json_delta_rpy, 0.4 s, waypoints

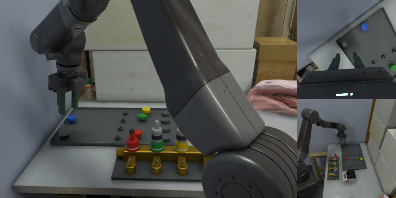R 615 241 879, 14 12 -98, 62 -79 0, 41. Base. Camera -186 249 1228, 87 -30 -39, -33 -94 -1

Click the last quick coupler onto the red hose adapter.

{"arm": {"position": {"x": 20.8, "y": 24.5, "z": -44.2}, "rotation": {"roll": 0.3, "pitch": -0.5, "yaw": 1.5}}, "base": {"forward": -1.2, "left": -0.4, "turn_left": 0.0}}
